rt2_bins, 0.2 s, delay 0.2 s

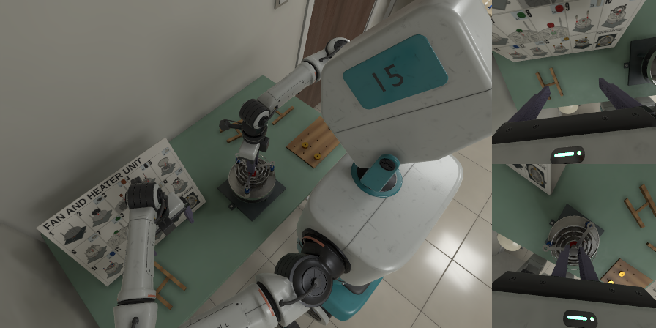R 390 28 995, 0 0 -100, 42 -91 0, 22. L 391 363 999, 0 0 -100, 0 -100 0, 124. Camera 59 388 1809, 37 -37 -85, -71 -71 0

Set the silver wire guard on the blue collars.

0 129 129 126 127 129 129 255 128 128 128 128 128 128 7
